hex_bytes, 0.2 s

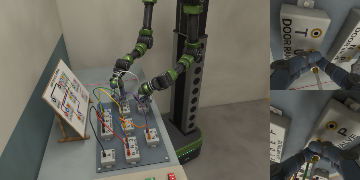R -137 748 1045, 13 85 -51, 78 23 58, 0, tips 0 -10 144, 12 -1 143, -12 14 147. L -15 750 1054, -37 85 38, -92 -27 -29, 0, tips 0 10 145, 12 1 143, -12 -13 147. Base. Camera 822, -3 54 84, 100 6 0

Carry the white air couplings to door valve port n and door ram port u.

81F815819800800800FFF80080080080080080080080080081A7EF81A800800800FFF800800800800800800800800800800800800
